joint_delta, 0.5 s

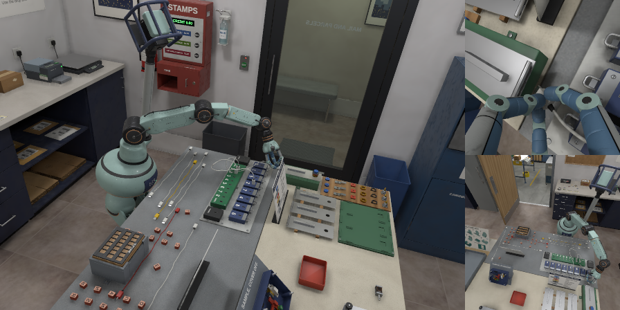R joints -27 60 43 -37 56 -129, 714 250 942, 47 -26 -84, -86 5 -50, 4, tips 0 -4 140, 13 3 145, -13 1 144. Torso joints 274. Base. Camera 885 -1425 2023, -21 82 -53, 95 30 8

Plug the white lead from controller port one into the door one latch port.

R499494495504509493504t500508495i471489479m528494482 B500500500
